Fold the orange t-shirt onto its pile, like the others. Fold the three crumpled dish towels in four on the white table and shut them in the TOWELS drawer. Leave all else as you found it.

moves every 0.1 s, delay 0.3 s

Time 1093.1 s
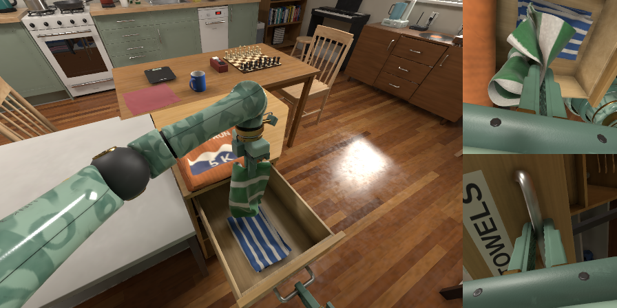C546 R547663276459536584517593468012e619591231 L516609334509598482544480413004e452564302 E500546

L504499491502500501500
L506499487504500502500
L508499484505500503500
L509499483505500503500
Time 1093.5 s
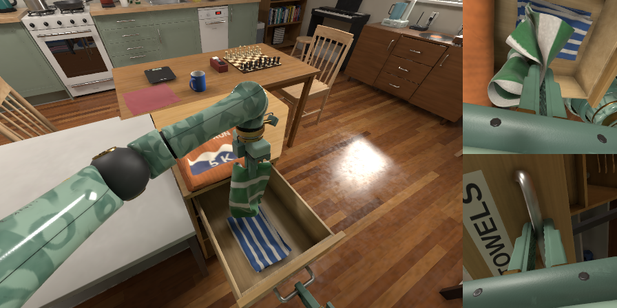C546 R547663276459536584517593468012e619591231 L516609333509598483544481412004e452564302 E500546

L508499483505500502500
L508499483505500502500
L508499482505500502500
L509499483505500503500
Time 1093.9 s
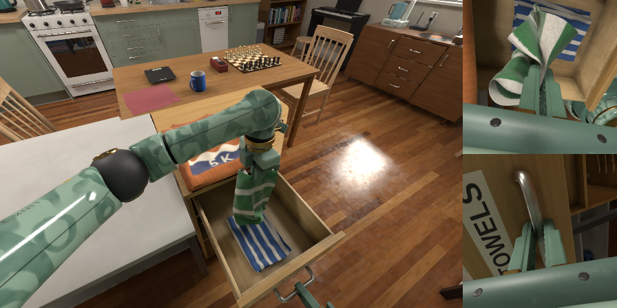C546 R547663276459536584517593468012e619591231 L520609326505599490545489411004e452565302 E500546

L508499483505500503500
L508500483505500503500
L508500483505500502500
L509499483505500502500
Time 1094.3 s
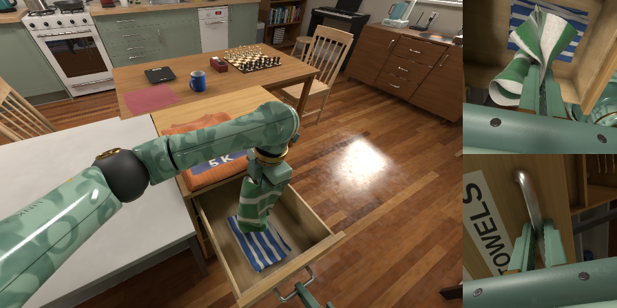C546 R547663276459536584517593468012e619591231 L523608319501600497545497411004e452565302 E500546

L509499483506500503500
L509501482507500504500
L510502481507500504500
L510502482507500503500
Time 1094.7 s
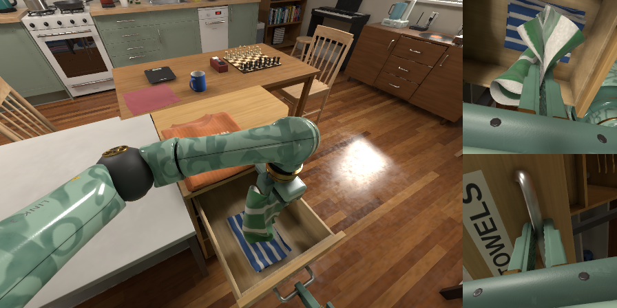C546 R547663276459536584517593468012e619591231 L526608311498600505545506411004e455564302 E500546

L509502483507500503500
L508503484507501504500
L507505486508500504500
L506509489508500503500
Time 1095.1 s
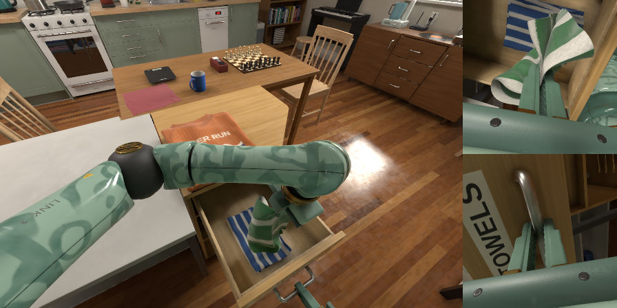C546 R547663276459536584517593468012e619591231 L530609304493598516545518412004e461561301 E500546

L504513492507500503500
L500515499504500503500
L497514506502500502500
L493512511
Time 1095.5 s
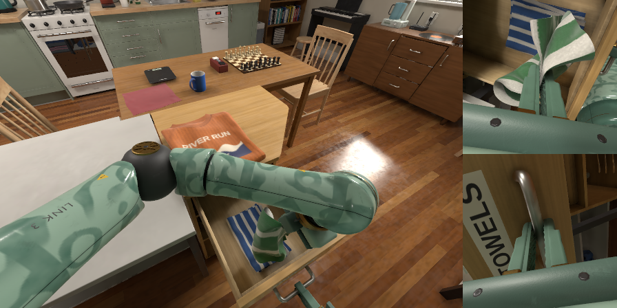C546 R547663276459536584517593468012e619591231 L533613298488595527543530415004e468559299 E500546

L492512514502500500500e490514499
L491511515
L492510514502500501500
L492510514502500501500
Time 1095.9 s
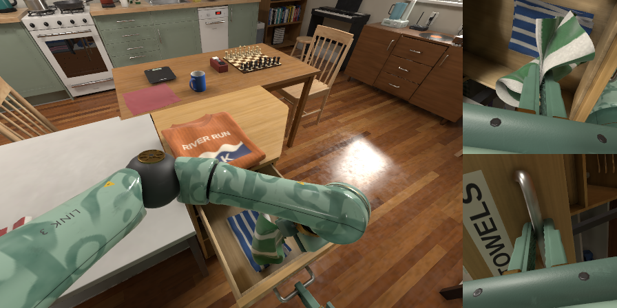C546 R547663276459536584517593468012e619591231 L532618301485594530543533416004e469562298 E500546

L493510513502501501500
L493511513
L492511513
L493512513
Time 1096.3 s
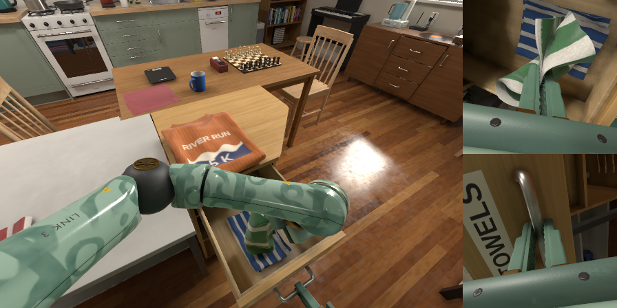C546 R547664276459536584517593468012e619591231 L528623307484593533542536417004e465567298 E500546

L493512512
L495510509
L496507506
hold
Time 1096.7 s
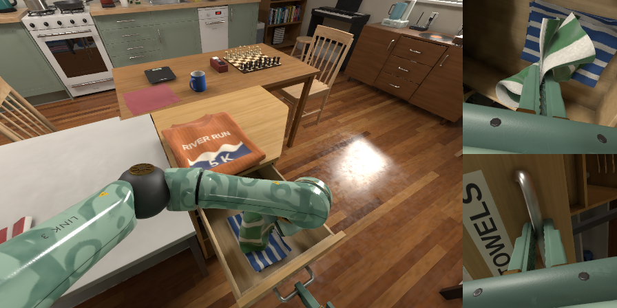C546 R547664276459536584517593468012e619591231 L526628313484593533542537417004e462570297 E500546

hold
L500500500
hold
hold
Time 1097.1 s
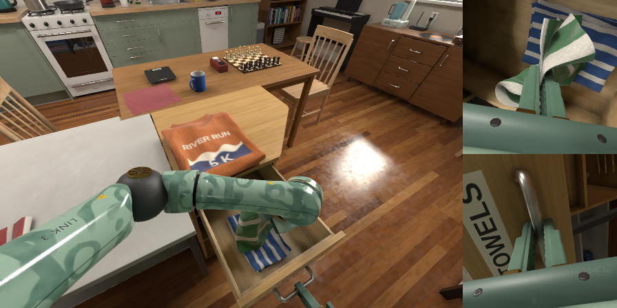C546 R547664276459536584517593468012e619591231 L525631315484593533542537417004e460572297 E500546

L500499500
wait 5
L498502503
L497505506
L495509510500499500500
L494511512
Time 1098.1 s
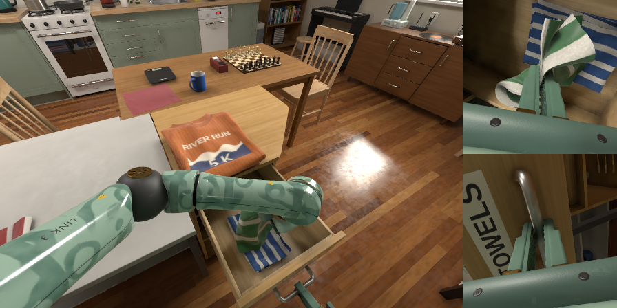C546 R547664276459536584517593468012e619591231 L525631315485593534542537417004e460572297 E500546

L493512513
L493512514
L494512513
L494512512499500500500
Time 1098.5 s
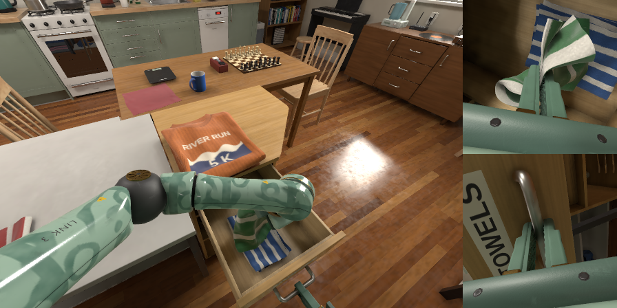C546 R547664276459536584517593468012e619591231 L523635319484593533542537417004e459573296 E500546

L494513511
L494514511499500499500
L494514511499500499500
L493514511499500499500
